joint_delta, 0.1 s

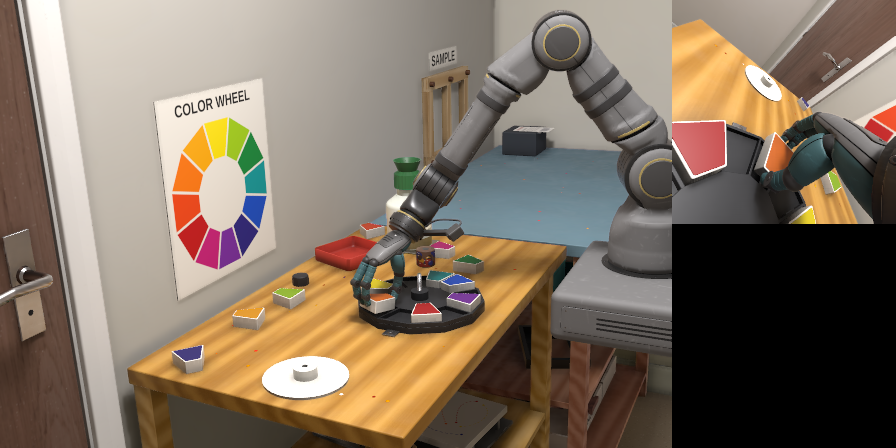R joints -19 28 -2 118 96 30 -129, 453 229 41, 8 13 -99, 48 86 15, 43, tips 13 10 105, 17 65 105, 3 65 106. Torso joints 533. Base. Camera -123 1344 552, 48 -83 -29, -87 -49 -6

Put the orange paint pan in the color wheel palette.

R503504501506515502480485t501520497i499488498m500492498 B500500500
